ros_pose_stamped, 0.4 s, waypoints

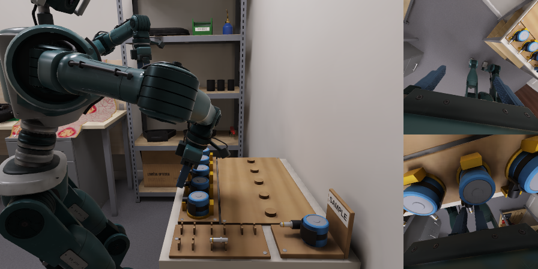R 327 -219 39, -34 16 -93, -42 -91 0, 17. L 331 217 301, 0 0 -100, 0 -100 0, 110. Base. Camera 104 -907 387, 37 89 -28, 92 -39 -2
right_pose: {position: {x: 0.3266, y: -0.2188, z: 0.0393}, orientation: {x: -0.959, y: 0.211, z: 0.185, w: 0.043}}
right_gripper: {position: 0.0174}
left_pose: {position: {x: 0.3306, y: 0.2171, z: 0.3010}, orientation: {x: 1.000, y: 0.000, z: 0.000, w: 0.000}}
left_gripper: {position: 0.1100}
base: {forward: 0.0000, left: 0.0000, turn_left: 0.000}

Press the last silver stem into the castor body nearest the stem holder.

right_pose: {position: {x: 0.3258, y: -0.2426, z: 0.0672}, orientation: {x: -0.959, y: 0.212, z: 0.185, w: 0.043}}
right_gripper: {position: 0.0204}
base: {forward: 0.0001, left: -0.0001, turn_left: 0.000}
